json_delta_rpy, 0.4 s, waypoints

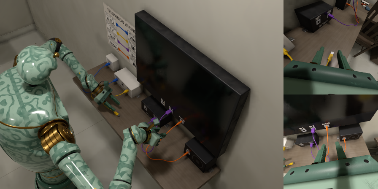R 491 -314 1047, 76 15 -64, 20 -98 0, 31. L 433 70 866, 43 -68 -59, -84 -53 0, 43. Base. Camera 55 -926 2169, 32 58 -75, 87 -50 -1

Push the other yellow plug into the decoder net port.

{"right": {"position": {"x": -0.1, "y": -0.1, "z": 0.0}}, "left": {"position": {"x": -4.7, "y": -1.3, "z": -11.6}, "rotation": {"roll": 3.1, "pitch": 2.0, "yaw": -14.5}}}
